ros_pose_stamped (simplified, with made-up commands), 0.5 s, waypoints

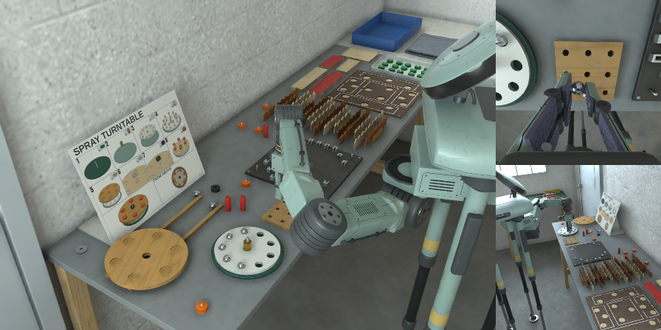R 544 -63 98, 0 -1 -100, -35 -94 1, 18. Base. Camera 394 1103 992, 18 -81 -56, -98 -21 -1
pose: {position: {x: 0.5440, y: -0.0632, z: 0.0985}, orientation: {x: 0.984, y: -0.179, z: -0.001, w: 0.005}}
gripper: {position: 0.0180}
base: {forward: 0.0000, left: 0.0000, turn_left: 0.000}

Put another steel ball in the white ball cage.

pose: {position: {x: 0.5925, y: 0.0296, z: 0.0737}, orientation: {x: 0.984, y: -0.178, z: 0.000, w: 0.002}}
gripper: {position: 0.0002}
base: {forward: -0.0003, left: 0.0000, turn_left: 0.000}
